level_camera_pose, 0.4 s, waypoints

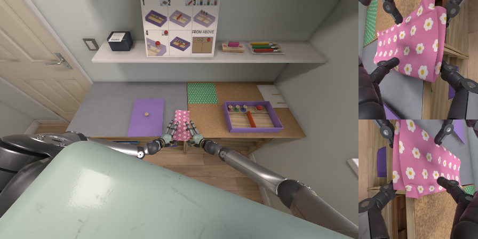R 60 796 371, -58 55 61, 0 -74 67, 65, tips 0 -42 145, 23 102 129, 0 40 147, -23 101 130. L -26 796 373, 56 56 61, -1 74 -67, 65, tips 0 42 145, 23 -100 131, 0 -41 146, -23 -103 129. Base. Head 19 57. Camera 799, 0 84 54, 100 0 0
R515699343442555561500426567065t500500500i500500500m500500500r500500500 L493699343556556561499574433065t500500500i500500500m500500500r500500500 B500500500 E500500

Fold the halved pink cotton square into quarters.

R515699342442555561500426567056t500505500m500495500r500501499 L493699343556556561499574433056t500495500i500498498m500505500
